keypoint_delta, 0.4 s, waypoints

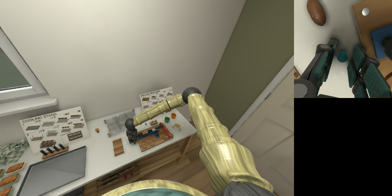R -127 842 486, 0 100 -1, 97 0 -23, 29. Base. Camera 864, 0 60 80, 100 0 0

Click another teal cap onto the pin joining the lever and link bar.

R500501499529500495472501509 B500500500
